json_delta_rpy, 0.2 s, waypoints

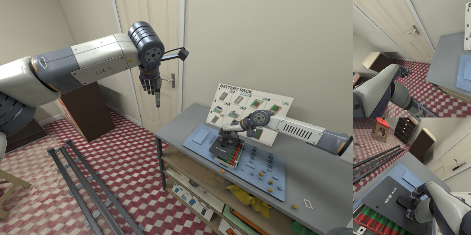R 521 -389 71, 1 0 -100, 77 64 1, 17, tips 15 29 124, 23 61 125, 6 61 126, -10 42 56, -22 42 51. L 589 -40 341, 0 0 -100, -100 0 0, 96, tips 15 12 123, 21 -106 124, 4 -106 125, -13 -107 122, -28 -104 102. Base. Camera 136 -20 559, 79 -18 -58, -23 -97 0

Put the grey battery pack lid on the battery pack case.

{"right": {"position": {"x": -24.0, "y": -22.3, "z": -9.3}, "grip": 0.02, "thumb": {"thumb_x": 1.6, "thumb_y": 20.4, "thumb_z": -6.5}, "index": {"index_x": -0.7, "index_y": -9.7, "index_z": -3.0}, "middle": {"middle_x": -0.5, "middle_y": -9.8, "middle_z": -4.4}, "ring": {"ring_x": 0.5, "ring_y": -1.2, "ring_z": 1.1}, "little": {"little_x": 0.5, "little_y": -0.4, "little_z": 0.0}}, "left": {"position": {"x": -0.1, "y": 0.1, "z": 0.0}}, "base": {"forward": 0.4, "left": 0.3, "turn_left": 0.0}}
